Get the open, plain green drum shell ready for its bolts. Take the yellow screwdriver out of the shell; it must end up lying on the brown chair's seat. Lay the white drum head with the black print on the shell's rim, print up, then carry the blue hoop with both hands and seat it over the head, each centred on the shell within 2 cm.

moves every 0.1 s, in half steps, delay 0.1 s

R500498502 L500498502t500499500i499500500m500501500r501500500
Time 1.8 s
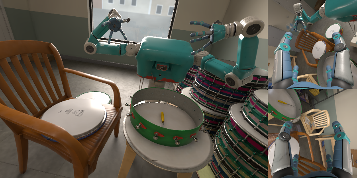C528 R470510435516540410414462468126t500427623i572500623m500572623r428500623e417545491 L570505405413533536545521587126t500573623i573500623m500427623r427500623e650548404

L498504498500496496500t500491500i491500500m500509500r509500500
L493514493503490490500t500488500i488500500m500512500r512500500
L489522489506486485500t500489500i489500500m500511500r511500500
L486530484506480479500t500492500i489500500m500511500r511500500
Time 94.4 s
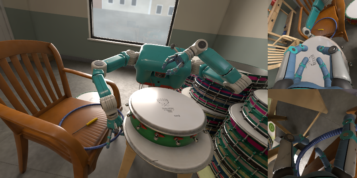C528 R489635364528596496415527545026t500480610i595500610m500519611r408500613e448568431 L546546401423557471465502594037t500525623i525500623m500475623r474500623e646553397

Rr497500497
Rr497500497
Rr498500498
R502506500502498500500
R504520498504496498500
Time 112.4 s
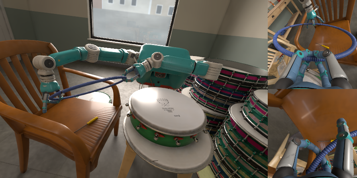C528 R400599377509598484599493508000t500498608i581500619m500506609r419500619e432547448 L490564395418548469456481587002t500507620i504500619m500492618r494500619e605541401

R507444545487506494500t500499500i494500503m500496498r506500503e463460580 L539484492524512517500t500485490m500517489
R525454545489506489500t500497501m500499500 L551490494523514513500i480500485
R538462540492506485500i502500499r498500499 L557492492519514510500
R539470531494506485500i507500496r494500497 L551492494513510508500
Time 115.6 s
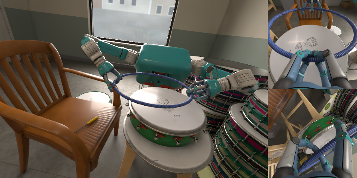C528 R483569389565575485573433483000t500495609i575500622m500506611r425500622e425533466 L571563368416551519481440577001t500507620i504500619m500492618r494500619e667558404

R573500480495502487500t500503498i509500496m500495495r491500495 L563510473497502488500
R567506481495502489500t500508493m500487487r493500497 L557516476497502490500
R556510484497502494500t500513488i501500500m500481480r499500500 L546520481497502490500
R544508487496500496500t500508493i494500503m500487488r506500503e513502475 L538520484497502492500t500500503i502500504m500496505r498500504
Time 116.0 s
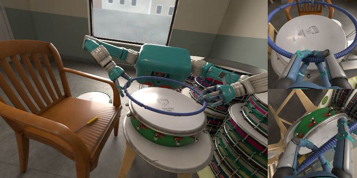C528 R497572384570570483568428483000t500496608i584500618m500505609r417500618e428534459 L585568362421558520477443579001t500507620i504500619m500493618r494500619e670557406

R533506492498500496500t500503497i494500503m500493494r506500503e512498479 L527514489499500494500
R525502493t500499500i494500503m500500499r506500503 L521510492498500496500t500499502i500500503m500498504r500500503
R512498497t500497501i496500502m500502500r505500502 L512502499t500494500i496500500m500497501r499500500
Rt500505496i500500499m500493493r499500499 L504498502t500492495i490500494m500509495r512500493
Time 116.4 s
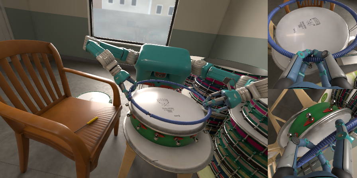C528 R504574382571568483566427484000t500495609i579500620m500505609r423500621e431535454 L590572360424562519475445579007t500509624i506500624m500488623r489500624e671558407

Rt500510492i500500499m500486486r498500499 Lt500485489i480500485m500520487r522500485
Rt500511493i499500500m500485487r499500500 Lt500480484i473500477m500527481r529500478
R500496502t500509494i498500501m500486488r501500501 L500496502i475500479m500524483r526500480
Rt500509494m500486489 Lt500481487r525500481
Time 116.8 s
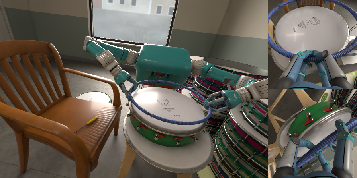C528 R504574382571568483566427484000t500496608i578500620m500505609r422500621e431535454 L590572360424562519475445579000t500506623i503500622m500493620r494500621e672558407

Rt500509493i498500502r502500501 Lt500482486i476500480m500521484
Rt500510493m500485488 Li477500480r524500481
Ri497500501r502500501 Lt500483486m500520484
Rt500511491i498500501m500483485 Lt500484488i478500482m500519486r522500483
R500498500t500513489m500481482 L500496500t500504501i503500502m500495503r498500502
R500502498i498500501m500480482 L500502498i500500502m500498503r501500502
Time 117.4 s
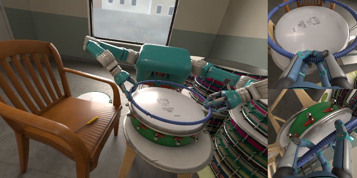C528 R504575382571568483566427484000t500497610i577500621m500505610r423500621e431535454 L590572360424562519475444579000t500507622i503500621m500493620r494500621e672558407

R500506496t500511492i497500501m500484486r502500501 L500506496r497500502
R500506496 L500508498t500495498i494500496m500505497r507500496
R500506498 L500506500t500487493i483500488m500517489r519500487
R500502500 L500504500t500481488i475500479m500525481r528500479
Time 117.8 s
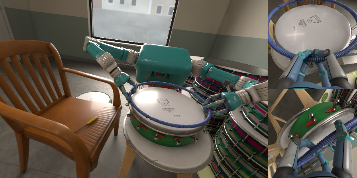C528 R504577381571568483566427484000t500497610i577500621m500505611r423500621e431536453 L590575359424562519475444579007t500510623i505500623m500489623r490500624e671559407

R500498502 Lt500482488i476500480m500524482r526500480
L500494502
Li477500481m500522484
R500496502 L500496502t500484488m500521484r524500481
Li478500481
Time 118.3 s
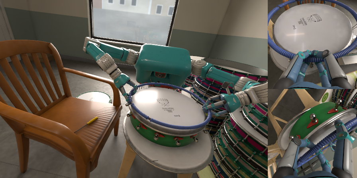C528 R504578380571568483566427484000t500497610i577500621m500505611r423500621e431536453 L590576359424562519475444579001t500507622i503500621m500493621r494500622e671560407

Lt500485488r523500481
Lm500520483
Lt500486489i479500482m500519484
Rt500508493i501500500m500486488r499500500 L502496502t500488491i482500485m500517487r520500485
R500496502t500498497i507500497m500498494r495500497 L502500502t500497496i495500494m500506495r508500493
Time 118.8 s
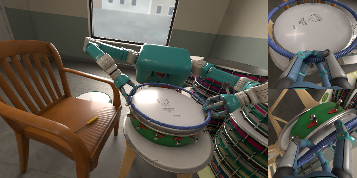C528 R504579380571568483566427484000t500497611i577500621m500505611r423500621e431536453 L590576359424562519475444579001t500507621i503500620m500493620r494500621e671560407

R500498502t500487501i514500492m500511499r489500493 L502502502t500508502i511500502m500493502r492500501
Rt500483501i516500489m500516500r489500493 L502500502t500512502i516500503m500488503r487500502
Rt500485502i513500490m500517501r483500488 L506496501t500510503r486500503
R498494502t500489500i509500492m500511501r488500491 L508496499m500491503r488500503
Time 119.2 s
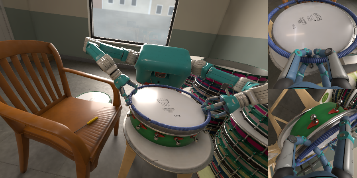C528 R504579380571568483566427484017t500484611i591500613m500515610r414500616e431536452 L590577359423561519475445580016t500516622i513500622m500487621r488500621e671560407

R496496504t500492500i505500496m500504501r491500492 L510500499m500493502r490500502
R496496504t500496500i502500499r497500497 L512502499t500499500i501500500m500495502
R494496503t500501500r499500499 L512500497t500499500m500496502r492500502
R492494503t500503500 L512492497
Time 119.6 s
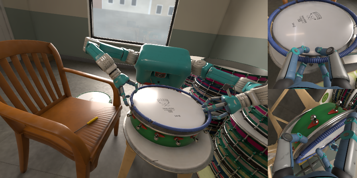C528 R503579381571568483566427484033t500475611i597500608m500522611r403500608e431536453 L592578358424562519475444579026t500519623i519500623m500479624r479500623e672561407

R492494503t500503500 L514492498
R492494503 L514492498m500501500r500500501
R490494503 L514492498m500502499
R487492505 L514488498m500504498r503500500
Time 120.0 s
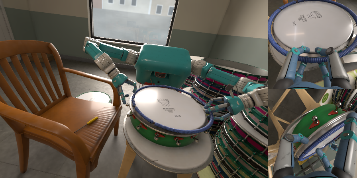C528 R501578381571568483566427484029t500478611i597500608m500521611r404500608e430536454 L594578358424562519475444579028t500518623i519500623m500477625r476500624e672561407

R485488506 L521484496r504500499
R479482506 L527474495m500505498r504500499
R473472509 L535462494m500505498r505500498
R468464515 L545448497m500506498r505500498
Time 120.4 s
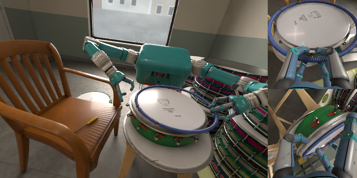C528 R497576382571568483566427484029t500479611i597500608m500521611r404500608e429536456 L599575356424562520475444579027t500518623i519500623m500478624r478500625e673559408

R466454518 L548438503m500506497r505500498
R465446522 L547430509m500506497r506500498
R467442526 L543430513m500507497
R469442529 L541434513r506500498
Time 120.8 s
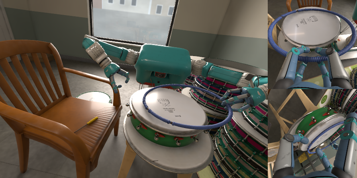C528 R490566386571568482566427484029t500479611i597500608m500521611r404500608e427534462 L609563357424561519475444579025t500518623i519500623m500480624r479500624e676554410

R473444527 L535444512r506500497
R475450523 L525456509m500507497r507500497
R480460518 L515470506
R486470515
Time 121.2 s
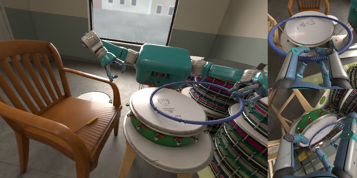C528 R484555391571568482566427484029t500479611i597500608m500521611r404500608e425532468 L615553359424561519475444579025t500518623i519500623m500480623r480500624e678549411

R491480509 Lm500507497r507500497
R495490506
L502494502
R502496502 Lr508500497
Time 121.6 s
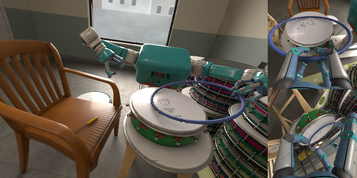C528 R482552393571568483566427484029t500479611i597500608m500521611r404500608e424531470 L615552359424561519475444579024t500518623i519500623m500481623r480500623e678549412

hold
R508504499 L496502502498500498500m500507497
R519516492500500502500 L484516502499500494500
R528528487 L473530503499502492500m500507498
R534534486 L463536504497504492500
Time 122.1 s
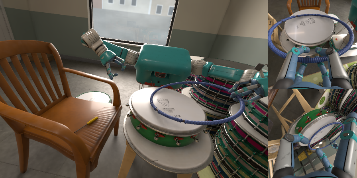C528 R485555391571569483567427484029t500479611i597500608m500521611r404500608e425531469 L613555359425564519474446580022t500518623i519500623m500483622r482500623e678549411

R536536484500502502500 L461538504497502490500m500505499e489506491
R534536484 L458536501497502490500e485506490
R534536486 L458532501497502490500m500504499r505500498e481508488
R532540487500500502500 L455530503497502492500e479510486
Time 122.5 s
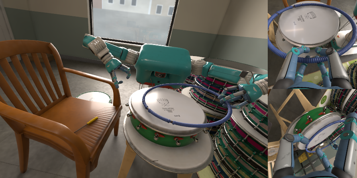C528 R493563387570569482567428483029t500479611i597500608m500521611r404500608e426533464 L605565359431569519472449581022t500518623i519500623m500483623r483500623e675551410

R530542487 L453528503497502492500r504500498e476508483
R525544489500502502500 L451524503497502490500m500503499e472502483
R521542490 L453518503497502490500
R517532494 L461512504497502492500
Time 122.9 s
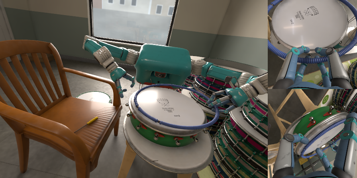C528 R499574384569570482568429482029t500479611i597500608m500521611r404500608e428535458 L595572359436575519469453583022t500518623i519500623m500483623r483500623e670553406

R510520497 L476506501r503500499
R506508501 Lm500502499
hold
hold
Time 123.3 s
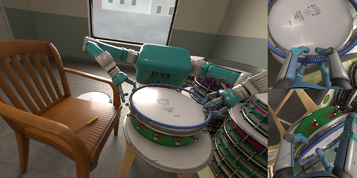C528 R501578383569570482568429482029t500479611i597500608m500521611r404500608e429536456 L591574359438576519469454583022t500518623i519500623m500482623r482500623e667553404

hold
L496494498500502498500r503500499
L493496495
L489496495500504500500m500502498
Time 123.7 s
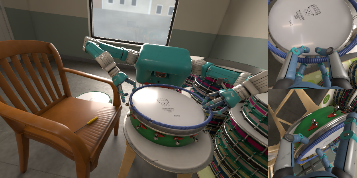C528 R501578383569571482568429482029t500479611i597500608m500521611r404500608e429536456 L590574359439577519469454583023t500518623i519500623m500482623r482500623e666553404

L492496497r503500499
L496494500
Lm500502499
L500494500r502500499
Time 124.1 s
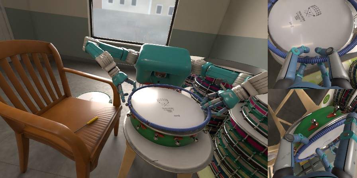C528 R501578383569570482568429482029t500479611i597500608m500521611r404500608e429536456 L589574358439576521470454584024t500518623i519500623m500481623r482500623e663553403

hold
hold
R498500502 L502494502r501500499
R496506504
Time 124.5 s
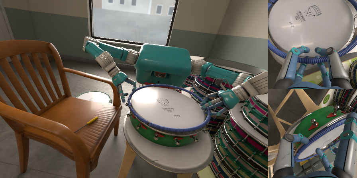C528 R501578383569570482568429482029t500479611i597500608m500521611r404500608e429536456 L589574358439576521470454584024t500518623i519500623m500481623r482500623e663553403

R496508504
R496508504 L504494500
R496506504
R496506504 L504496500
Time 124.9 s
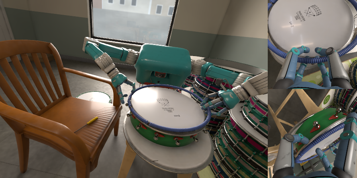C528 R500580384569571482568429482029t500479611i597500608m500521611r404500608e429537456 L589575358439576521470454584024t500518623i519500623m500481623r482500623e663553403

R498504504 Lm500503500
R500504502 Lr501500500
R500502502
R500502502 Lm500503499
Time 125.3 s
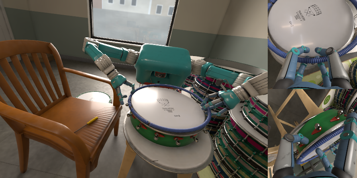C528 R499582384569570482568429482029t500479611i597500608m500521611r404500608e428538457 L589575358439576521470454584024t500518623i519500623m500481624r482500623e664554403

R500504502e502494500
R500506502
R500496502 L500496502m500503498
Rm500497499
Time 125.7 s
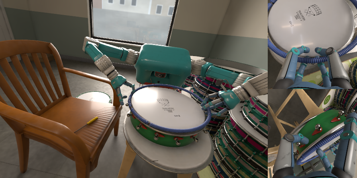C528 R499583384569570482568429482032t500479611i597500608m500524612r404500608e428537457 L589575358439576521470454584024t500518623i519500623m500481624r482500623e664554403

Rm500496499 Lm500504498
Rm500498499
Rm500498499
Rm500498499 Lr501500499
Lt500504500i504500500m500499498r497500499
R500498502 L500496502499500494500t500508500i508500500m500494498r491500499
R500500502m500497499 L498496502495500489500m500493498r490500499
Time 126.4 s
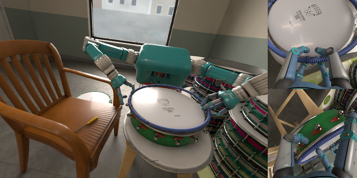C528 R499582384568571482568429482030t500479611i597500608m500522612r404500608e428537457 L589575358439576521470454584025t500519623i519500623m500481623r481500623e664554403

R500502502 L498498502494500485500m500493499r491500500
L502502500494500483500m500496499r494500500
Rm500496498 L506506499494500481500m500498499
L508506499494500481500r501500501
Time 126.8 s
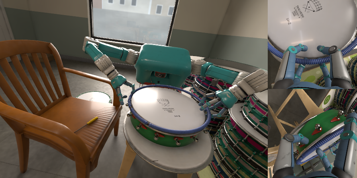C528 R499582384569570481568429482031t500479611i597500608m500523612r404500608e428537457 L589576358447583518466459585041t500526623i526500623m500472623r471500622e662552402

Rm500495498 L510502499494500485500m500502499r503500501
L512500497495500489500
Rm500494498 L512498497m500505499r504500500
Rm500494498 L510498497m500504500
